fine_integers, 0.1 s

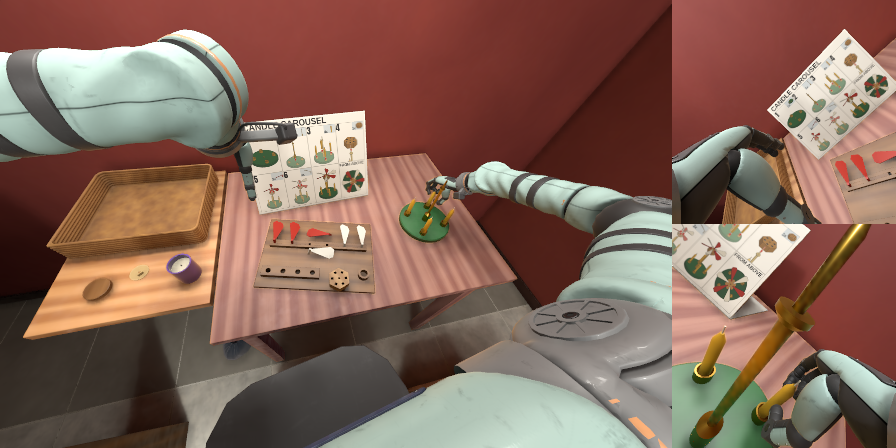R 508 -542 60, 6 17 -98, 100 0 6, 13, tips 14 22 91, 14 56 92, 5 37 59. L 467 -2 335, 0 0 -100, -100 0 0, 81, tips 13 10 103, 18 -89 104, 3 -90 105. Camera 130 -30 605, 55 -24 -80, -35 -94 4
50764,-54219,6024,-21549,-21637,-2536,1263,1428,2150,9099,1434,5637,9153,542,3709,5912,46738,-206,33511,-22215,22213,39,8060,1269,1031,10332,1783,-8903,10426,343,-8953,10525

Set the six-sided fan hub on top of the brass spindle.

50774,-54288,6110,-21553,-21637,-2538,1255,1423,2142,9074,1436,5651,9150,541,3624,6220,46734,-216,33498,-22218,22216,57,8060,1269,1031,10332,1783,-8903,10426,343,-8953,10525
